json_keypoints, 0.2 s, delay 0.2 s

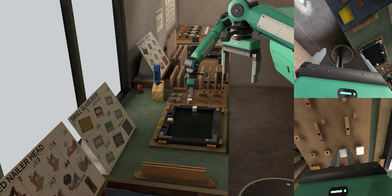R 503 -431 27, 1 0 -100, 24 97 0, 23. L 462 420 466, -1 0 -100, 56 -83 0, 110. Base. Camera 746 1369 821, 2 -91 -41, -100 0 -6
{"right": {"points": [501.6, -430.9, 147.2, 497.9, -451.9, 27.2, 508.2, -409.9, 27.2]}, "left": {"points": [463.4, 420.4, 586.4, 498.6, 366.1, 466.2, 426.3, 474.2, 466.5]}, "base": [0.0, 0.0, 0.000]}

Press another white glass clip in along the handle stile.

{"right": {"points": [501.9, -429.3, 163.8, 501.0, -439.1, 43.8, 505.8, -419.6, 43.8]}, "left": {"points": [463.6, 420.3, 586.3, 498.9, 366.0, 466.2, 426.6, 474.1, 466.5]}}
